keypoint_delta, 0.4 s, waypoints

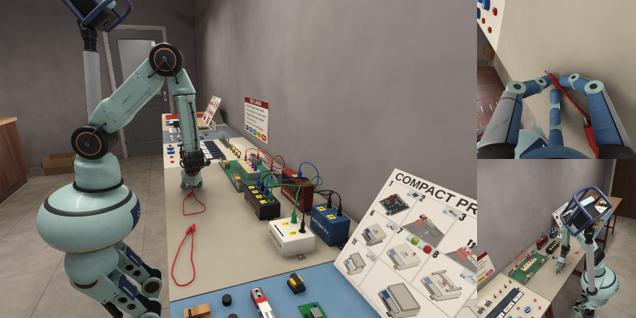R -228 483 1043, -21 73 65, 22 68 -70, 16, tips 0 -17 147, 14 5 145, -14 5 146. Base. Camera 499, 0 33 94, 100 1 0

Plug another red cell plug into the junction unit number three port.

R500502501503511488497489510t500504500i489498497m511498497 B500500500
